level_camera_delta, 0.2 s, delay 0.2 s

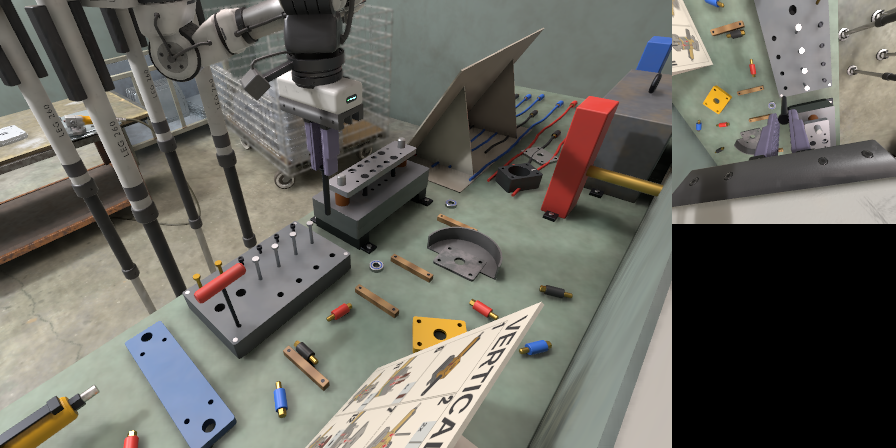R -31 268 483, 0 100 0, -73 0 69, 15. Base. Camera 1343, -3 62 78, 100 5 0

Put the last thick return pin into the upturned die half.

R539495595500500500495 B500500500
